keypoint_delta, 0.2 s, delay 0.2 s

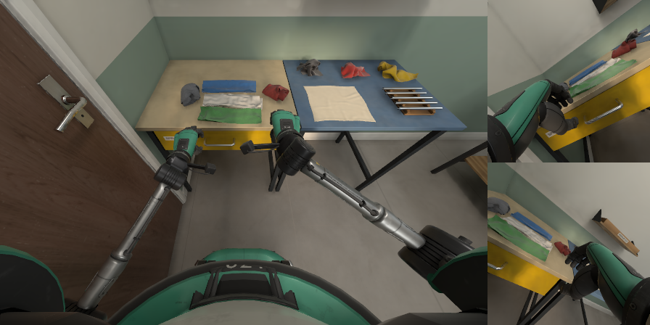R 100 389 386, 1 86 51, 5 -51 86, 41, tips 15 19 124, 21 75 125, 4 75 126, -12 75 122, -28 77 109. L -166 470 407, 7 80 60, 1 60 -80, 31, tips 15 -24 125, 21 -70 126, 4 -70 126, -13 -70 122, -27 -73 110. Base. Head 0 50. Camera 1298, 0 83 56, 100 0 0

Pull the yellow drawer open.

R533491528502510474513504500t500492500i500508500m500508500r500508500l500506500 L521552534516499500516491506t500502500i500499500m500500500r500498500l500500500 B500500500
